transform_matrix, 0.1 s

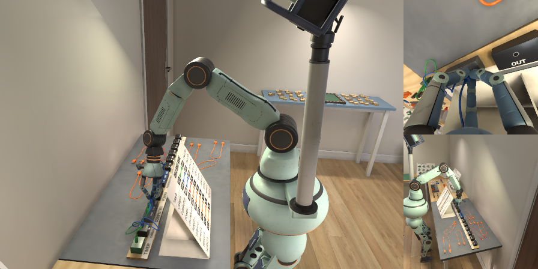R 488 1 66, 0 32 -95, -89 -44 -14, 2, tips 0 -11 146, 5 3 145, -8 7 146. Base. Camera 216 1048 843, 6 -91 -41, -100 -8 4
matrix: 0.460 -0.888 -0.003 0.488 -0.842 -0.437 0.317 0.001 -0.283 -0.144 -0.948 0.066; gripper: 0.002; thumb: 0.000 -0.011 0.146; index: 0.005 0.003 0.145; middle: -0.008 0.007 0.146
base: 0.000 0.000 0.000

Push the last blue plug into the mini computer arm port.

matrix: 0.460 -0.888 -0.003 0.488 -0.842 -0.437 0.315 0.001 -0.281 -0.142 -0.949 0.064; gripper: 0.013; thumb: 0.000 0.010 0.134; index: -0.016 -0.010 0.128; middle: 0.016 -0.010 0.127
